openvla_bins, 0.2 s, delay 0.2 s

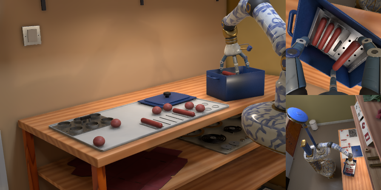R 483 -128 1947, 22 92 32, -89 32 -33, 136, tips 0 -75 147, 66 38 146, -66 38 146. Base. Camera 505, -4 -97 -25

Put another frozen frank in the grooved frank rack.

128 141 131 128 128 128 218 128 126 128 128 128 128 127 129 128 128 128 128
